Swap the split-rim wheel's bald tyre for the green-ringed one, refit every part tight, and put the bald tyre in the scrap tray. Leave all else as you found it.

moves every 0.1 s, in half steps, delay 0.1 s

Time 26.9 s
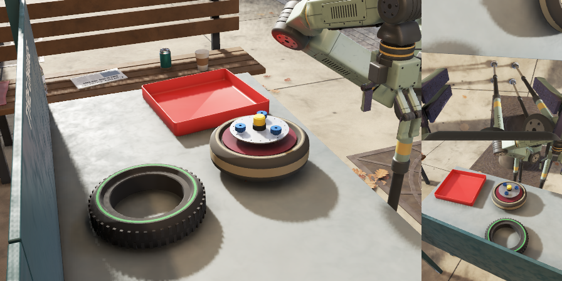C529 R585620480500600500464500593120e548591556

hold
B504499496
B514497487
B522496479
B520496481
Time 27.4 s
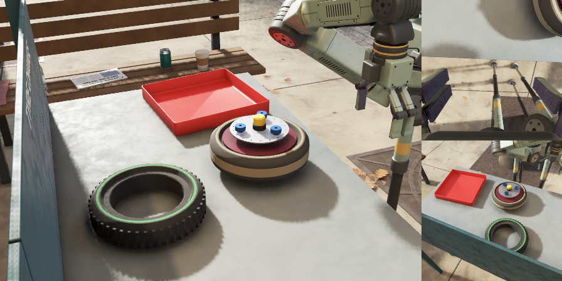C529 R582620481499600500465500594120e546591558

hold
hold
hold
hold
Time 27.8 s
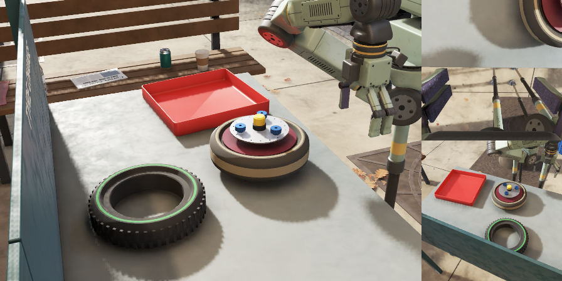C529 R573620483500600500468500595120e540591561

hold
hold
hold
R500494500e500494500
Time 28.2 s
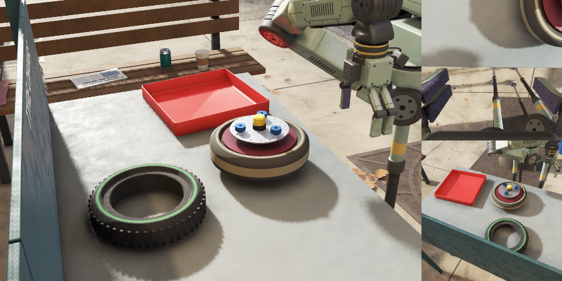C529 R574620483500600500468500595120e541591561

R500480500e500480500
R500468500e500468500
R500470500e500468500
R500482500e500480500
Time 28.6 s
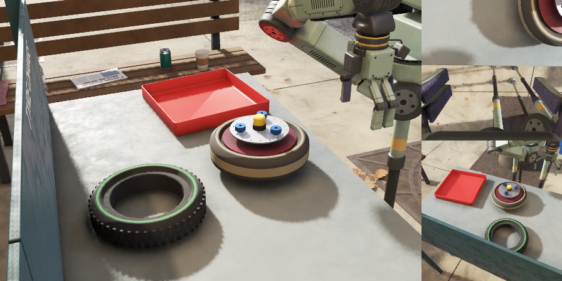C529 R573615483500600500468500595120e541587561

R500494500
hold
hold
hold
E503499
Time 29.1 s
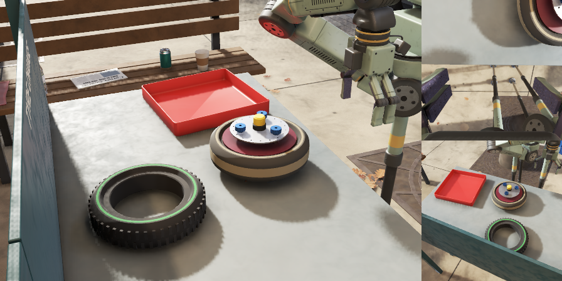C529 R573614483500600500468500595120e541585561

E520494
E546486
E569479
E573478
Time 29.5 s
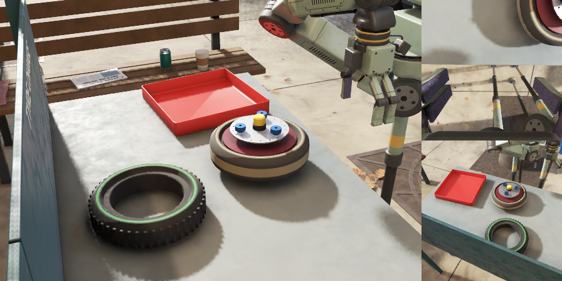C529 R573614483500600500468500595120e541585561

E554483
hold
hold
hold
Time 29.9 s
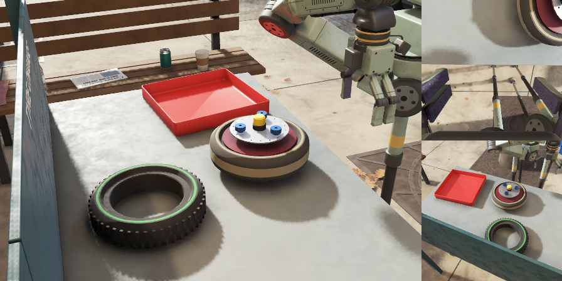C529 R573614483500600500468500595120e541585561

hold
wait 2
R486500509500500500464
R467500519
R440500537
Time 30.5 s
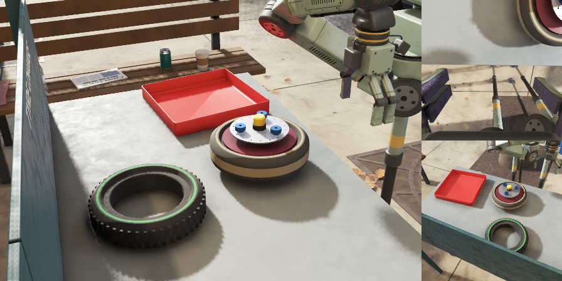C529 R572614484500600500468500595119e540585562

R416500552e498538559
R399500560e518520580
R392500565e537500589
R394500565e533504576
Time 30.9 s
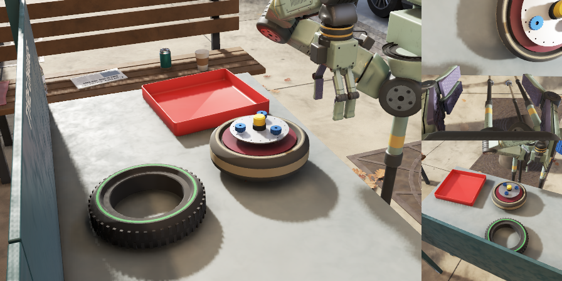C529 R559614492500600500468500595094e541592575

R394500565e535500562
R397502562e532496549
R409502555e532486538
R435512540e523492526
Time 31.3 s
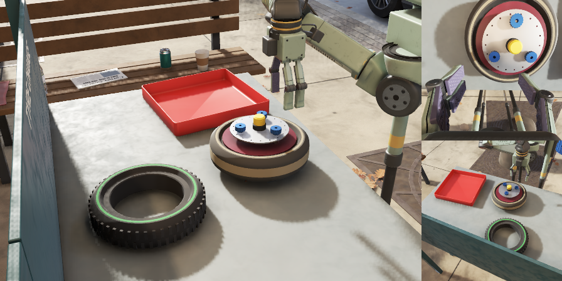C529 R533614508501600500468501595084e548592588

R459520525e510504517
R481516510
R494504501
R500500500
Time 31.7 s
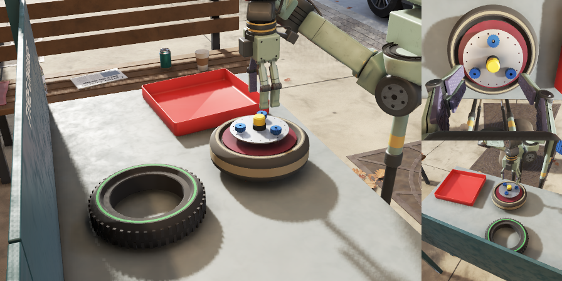C529 R523617514501600500468500595084e551592592

hold
R500502500500500500460
R500516500500500500460
R500534500500500500460
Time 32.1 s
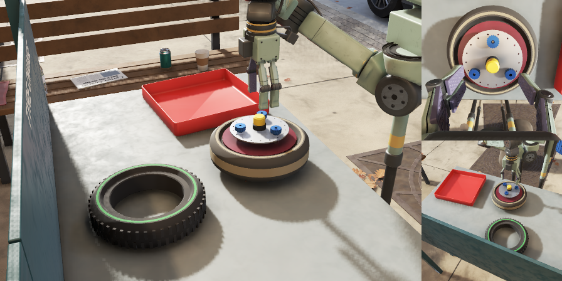C529 R523617514500600500468500595082e551592592

R498550501
R497556503
R500542502
R500528500
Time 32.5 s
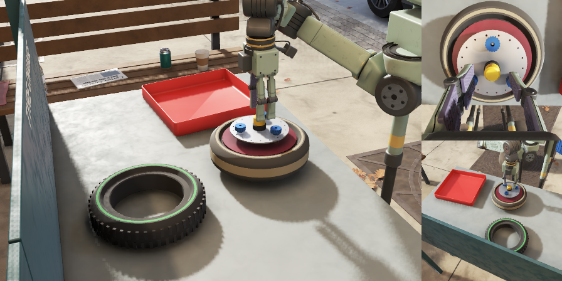C529 R523626514500600500468500595050e550597594

R500512500
hold
hold
hold
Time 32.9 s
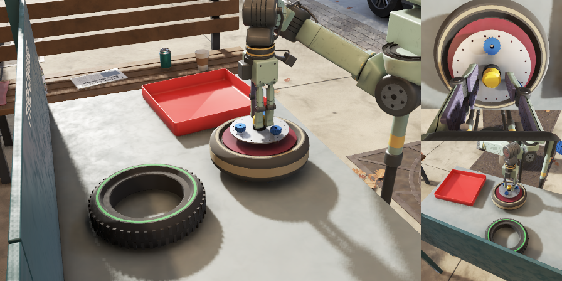C529 R523630514500600500468500595042e549599595

R500500500500500500460
R500500500500500500460
R500500500500500500460
hold
hold
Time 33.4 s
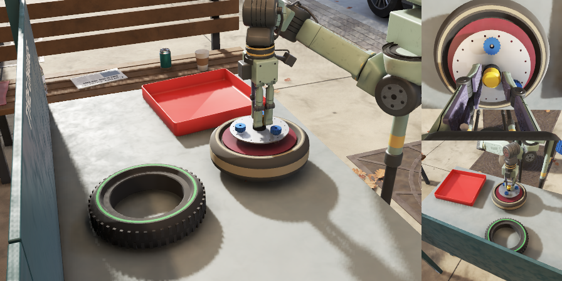C529 R523630514500600500468500595027e549599595

hold
hold
hold
R500496500
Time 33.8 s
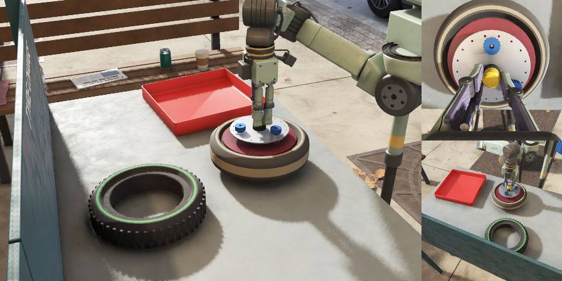C529 R523630514500600500468500595026e549599595

R500490500
R500484500
R500476500
R500472500
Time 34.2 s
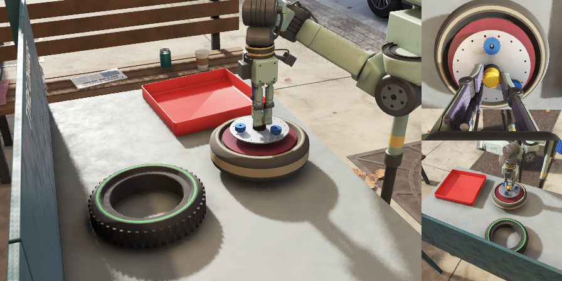C529 R523629514500600500468500595026e550599595

R500470500
R493470503500512500500
R480476508500532500500e513474499
R461486516500558500500e518468500
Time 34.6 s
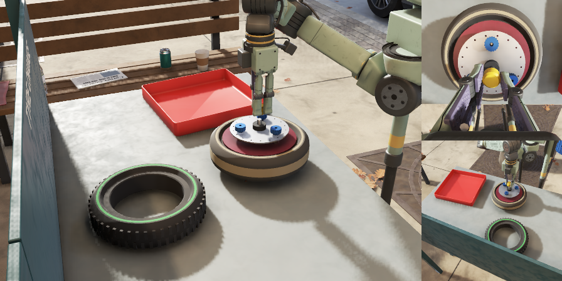C529 R523623514500600500471500596026e550595594

R444494522500582500500e521464499
R432498525500600500500
R428500526500608502500
R428502528500610502500e500488490
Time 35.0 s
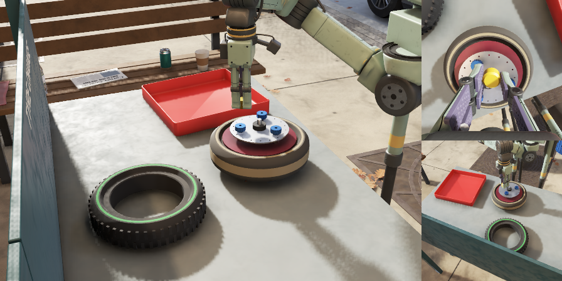C529 R512621519501600500527500596026e554588593

R427504530500612502500e491500488
R428520528500610500500e489502487
R426546528502610500500e480522491
R428574526502608500500e474534496
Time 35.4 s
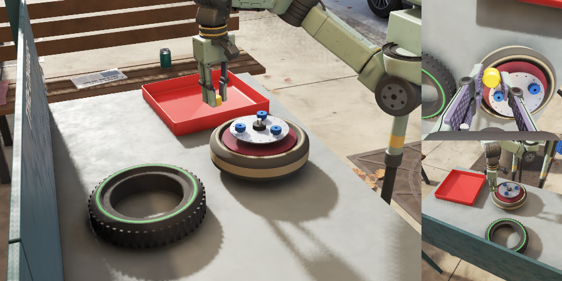C529 R498621524501600499584500554026e553586590

R428598526500608502500
R437604522500596502500
R448604519500578502500
R467590511501550502500
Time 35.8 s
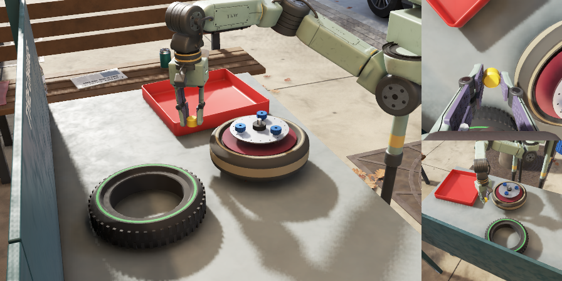C529 R481641530501600499595499470026e548594589

R485574505502526500500
R496556501
R500534500
R500518500
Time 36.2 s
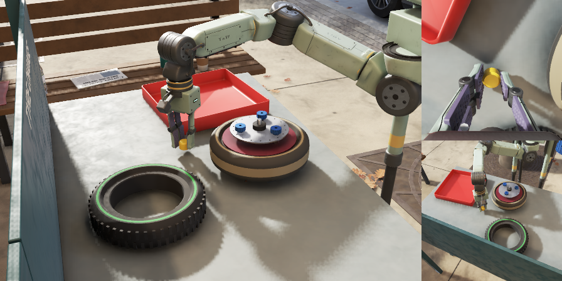C529 R476657532500600500585500448026e545600590

R500508498
hold
hold
R500502500500500500516
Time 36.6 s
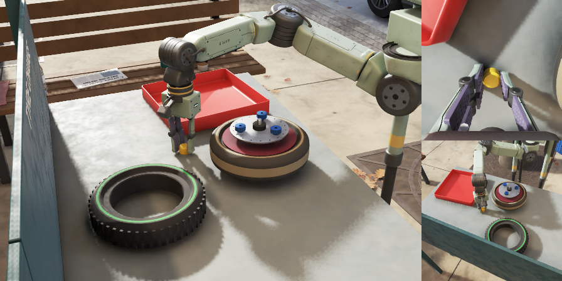C529 R476659532500600500586500448026e545601590

hold
hold
hold
hold
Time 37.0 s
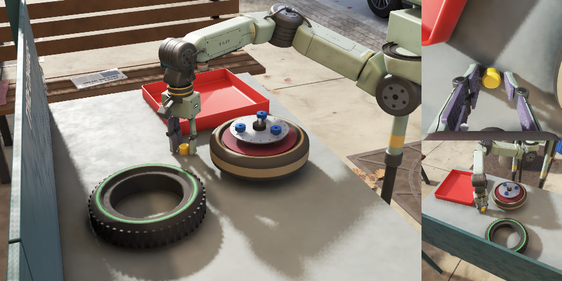C529 R476659532500600500585500448042e545601590

hold
R500490500
R500474500
R504448499500504500500
R509420496500512500500
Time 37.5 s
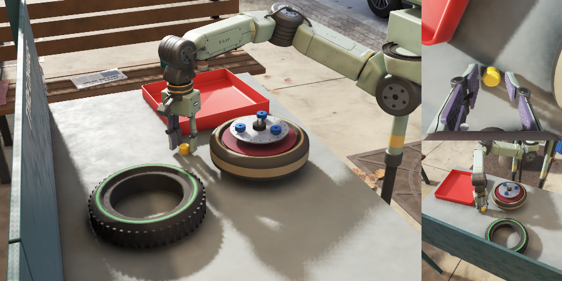C529 R476658532500600500585500448042e545600590

R523400489500532500500e514464493
R546392478500558500500e517464496
R565404470500580500500e520468503
R576418465500596500500e529456501
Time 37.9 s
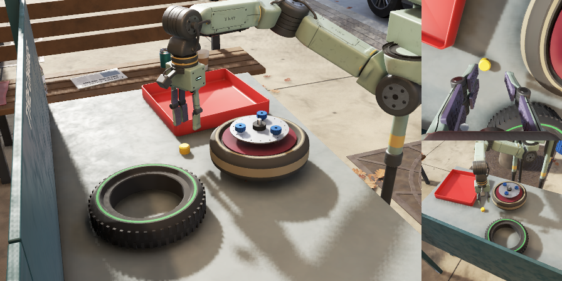C529 R480640530500600500575500434042e548592589

R583442464499604498491
R587468461499612498500
R588490459500614498500e538456505
R588500459500612498500e522482509
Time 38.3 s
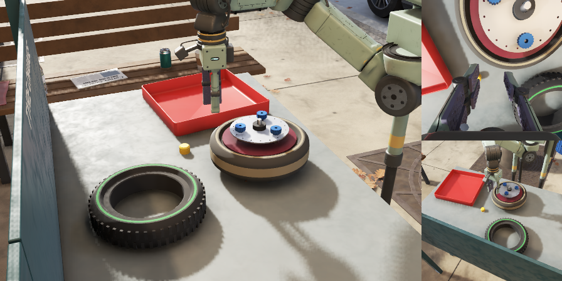C529 R499624522499600500504500400036e557581590

R588504459499612498500e512496511
R590502460499614498500e508498508
R583502462499608498500e499504504
R579502463499600498500e485520503
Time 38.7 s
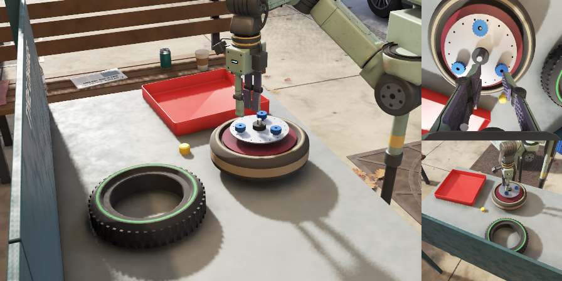C529 R517624513499600500429499429033e561578591

R563504470499580498500e475528500
R541504481500554498500e480520497
R523514489500530498500
R509532496499512498500
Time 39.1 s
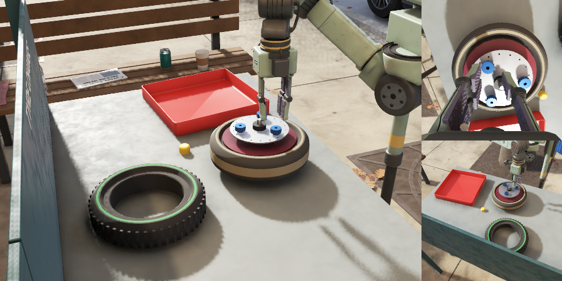C529 R531624507499600500402499481033e557581591

R502540499e492518508
R500532500e486526507
R500520500e485524503
hold
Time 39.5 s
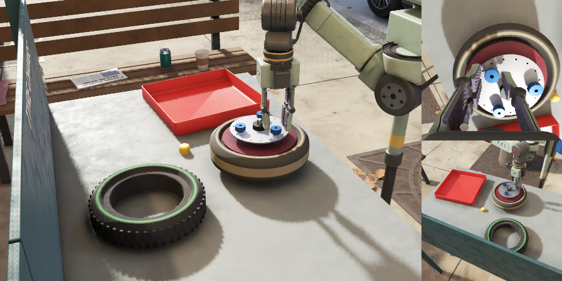C529 R532631506500600500401500487033e556585592

hold
hold
R498500500500500500482
hold
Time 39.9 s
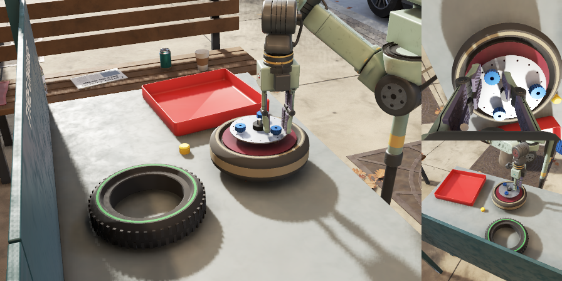C529 R532632506500600500401500487033e555586593

R500500500
hold
hold
hold
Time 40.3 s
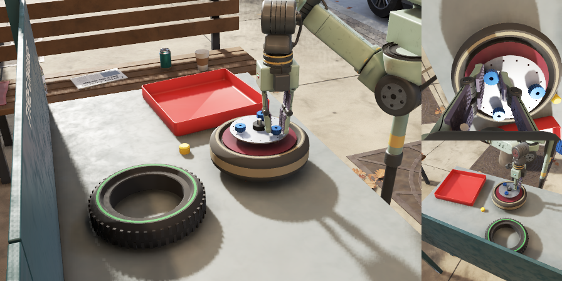C529 R532632506500600499401500487023e555586593

hold
hold
R500500500500476500500
R502500500500430500500
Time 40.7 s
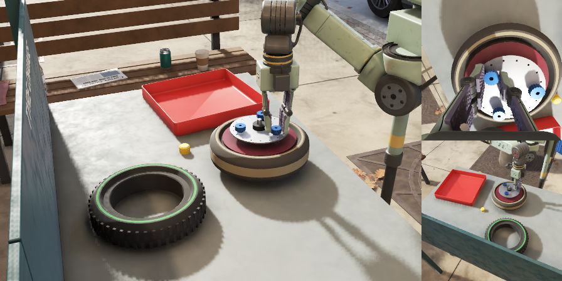C529 R532632506500600500401500485023e555586593

R500500500500396500500
R500500500500380500500e457564490
R500500500500378502500e473544494
R500500500500378500500e486522497
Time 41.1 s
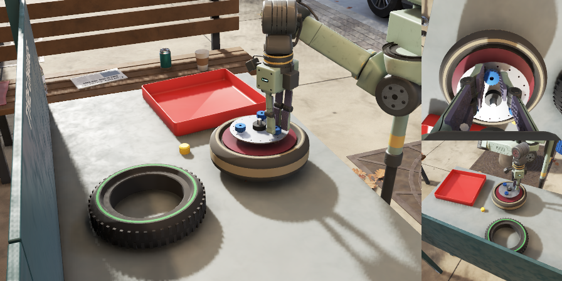C529 R532632506500600500438500421023e548596592

R500500500500382500500e496506499
R500500500500380502500e500500500
R500500500500382500500e500500500
R500500500500380500500e498504500
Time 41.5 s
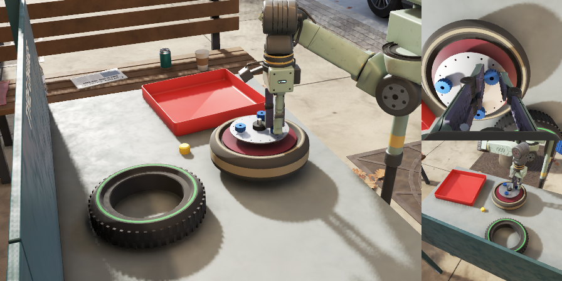C529 R532632506500600500521500402023e547598591

R500500500500380500500e500502500
R500500500500382500500e502498500
R500500500500380500500e503494503
R500500500500378500500e500500500
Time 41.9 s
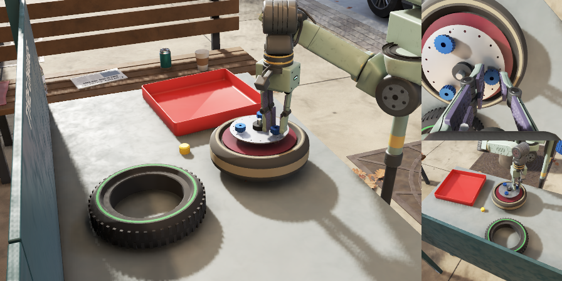C529 R532632506500600500583500444023e547598591

R500500500500382500500e502498500
R500500500500380500500e502498500
R500500500500382500500e498502500
R500500498500380500500e498504501
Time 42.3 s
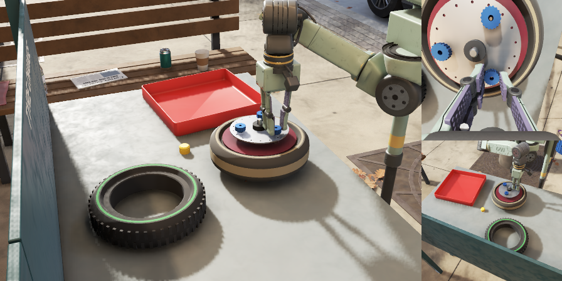C529 R532632506500600500592500540023e547598591

R500500498500380500500e500498500
R500500498500382500500e498502500
R500500500500380500500e498506500
R500500500500380500500e500500500
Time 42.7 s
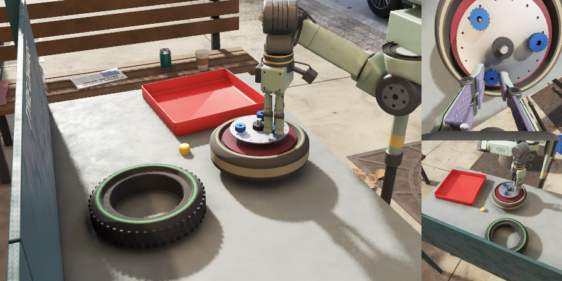C529 R532632506500600500528500596023e547598591

R500500500500380500500e500500500
R500500500500380500500e497504497
R500500500500380500500e500500498
R500500500500380500500e491516496
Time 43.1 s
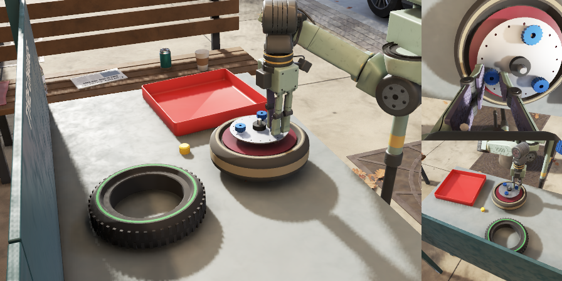C529 R532632506500600500452500588023e546599591

R500500500500404500500
R500500500500450500500
hold
R500500500500498500500
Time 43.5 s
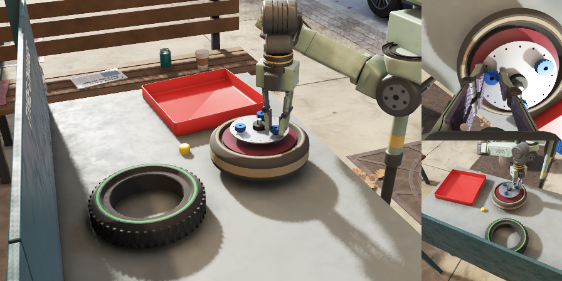C529 R532632506500600500408500540023e544603590

hold
hold
R500498500500550500510
R500496500500600500508e532444512
R502496500500620500500
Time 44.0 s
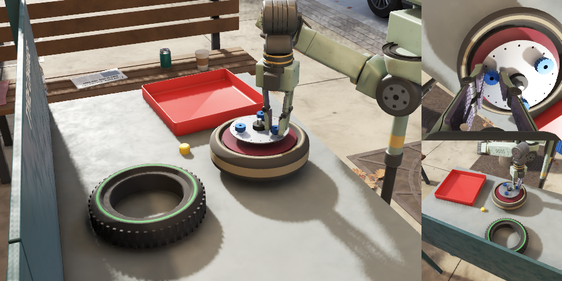C529 R532632506500600500410500543023e545602590

R502498500500622500500
R500500500500624500500e528458504
R500498500500622500500e510486502
R498500500498622500500e506494501
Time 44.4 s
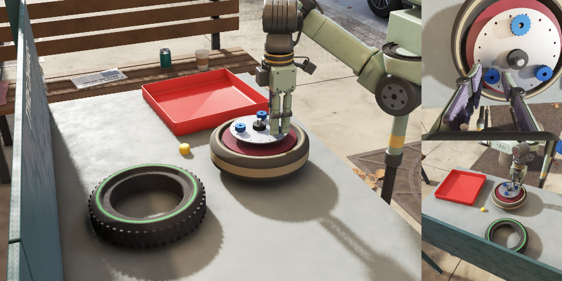C529 R532631506500600500486500599031e552589592

R498500500498618500500e503496503
R500500500500622500500e498502500
R502500500500622500500e498504500
R500502500500620500500e498504500
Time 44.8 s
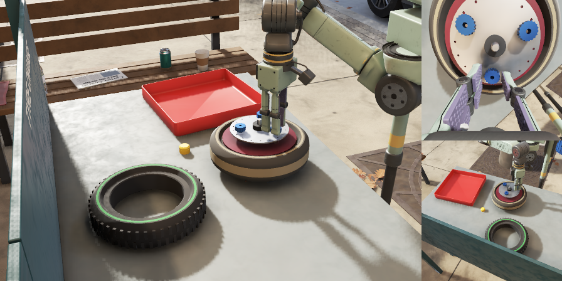C529 R532631506500600500569500573031e553589592

R500500500500622500500e498502500
R500500500500620500500e500500500
R500500500500620500500e500500500
R500500500500622500500e498504501
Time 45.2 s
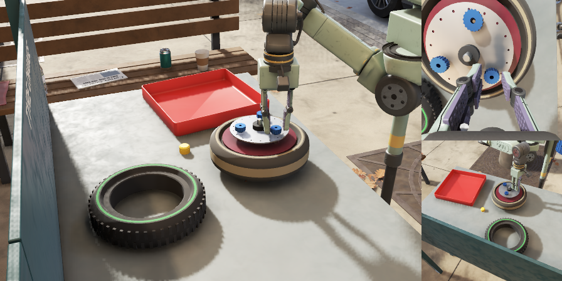C529 R532631506500600500600500492031e553589592

R500500500500622500500e502498500
R500500500500624500500e502498500
R500500500500624500500e500500502
R500500500500620500500e498502501
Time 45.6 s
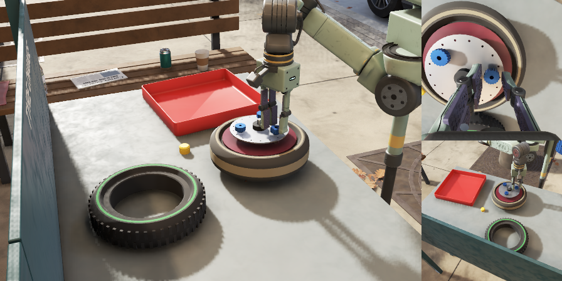C529 R532631506500600500555500417031e553589592

R500500500500622500500e498504501
R500502500500622500500e504498501
R500504500500624500500e504496501
R500502500500622500500e498504501
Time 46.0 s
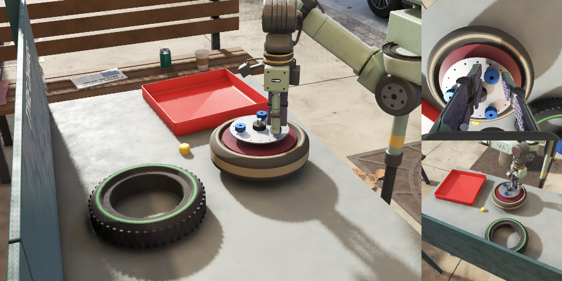C529 R532632506500600500470500405031e553589592

R500500500500604500486e504494501
R500500500500520500500
R500500500500432500500
R500500500500388500500
